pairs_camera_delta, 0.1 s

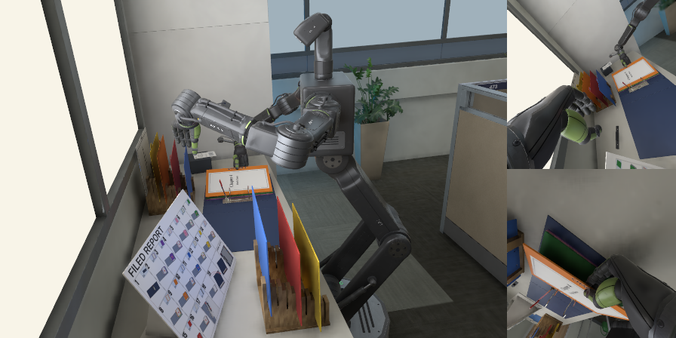R -79 4 1892, 2 47 -88, 1 88 47, 0, tips 14 36 124, 20 48 124, 4 49 123, -13 48 121, -27 49 109. L -185 -69 1206, 0 81 59, 28 57 -77, 29, tips 15 -25 124, 21 -69 125, 4 -69 125, -12 -70 122, -27 -72 109. Base. Camera 775, -7 -92 -38

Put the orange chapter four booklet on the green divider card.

R: position x=+0 y=+5 z=+4 rotation rx=+10.7 ry=-0.2 rz=-0.2 thumb thumb_x=+3 thumb_y=+36 thumb_z=-18 index index_x=-1 index_y=-21 index_z=-12 middle middle_x=+0 middle_y=-3 middle_z=-1 ring ring_x=+1 ring_y=-3 ring_z=-1 little little_x=+0 little_y=+0 little_z=-1 | L: position x=+0 y=+0 z=+0 grip=-1 thumb thumb_x=+0 thumb_y=+0 thumb_z=+0 index index_x=+0 index_y=+1 index_z=+0 middle middle_x=+0 middle_y=+0 middle_z=+0 ring ring_x=+0 ring_y=-1 ring_z=+0 little little_x=+0 little_y=+0 little_z=+0 | base forward=+0 left=+0 turn_left=+0.0
